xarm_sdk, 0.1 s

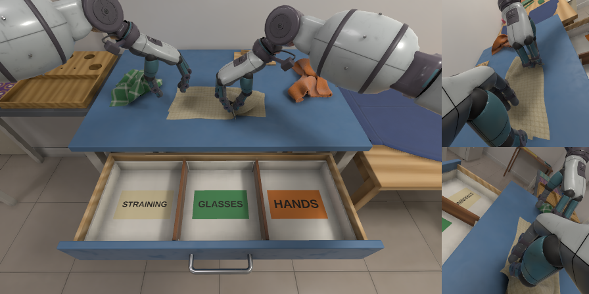R 758 -38 168, 0 0 -100, 6 100 0, 0, tips 21 50 151, 29 66 154, 6 66 152. L 797 155 203, 0 0 -100, -42 91 0, 52, tips 21 -22 153, 30 -94 154, 6 -94 154. Base. Head 0 50. Camera 230 0 600, 64 0 -77, 0 -100 0
right.set_servo_cartesian([757.8, -38.1, 168.3, -179.9, 0.1, 176.5])
right.set_gripper_position(0)
right.move_thumb(20.6, 50.3, 151.0)
right.move_index(29.4, 66.5, 153.5)
right.move_middle(6.2, 65.8, 152.3)
left.set_servo_cartesian([796.7, 155.0, 202.9, -179.8, 0.1, -154.9])
left.set_gripper_position(369)
left.move_thumb(21.3, -22.4, 153.0)
left.move_index(29.6, -94.4, 154.4)
left.move_middle(5.8, -94.4, 154.4)
base.move(0.0, 0.0, 0.0)
head.move(0.0, 50.1)

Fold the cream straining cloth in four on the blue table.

right.set_servo_cartesian([757.2, -37.9, 167.5, -179.9, 0.1, 176.5])
right.move_thumb(23.4, 61.0, 147.1)
right.move_index(29.2, 58.9, 150.3)
right.move_middle(6.3, 64.1, 151.5)
left.set_servo_cartesian([787.5, 145.0, 194.9, -180.0, -0.4, -164.9])
left.set_gripper_position(371)
left.move_thumb(21.4, -22.1, 153.0)
left.move_index(29.5, -94.4, 154.3)
left.move_middle(5.9, -94.8, 154.4)
base.move(0.1, 0.0, 0.0)
head.move(0.0, 50.0)
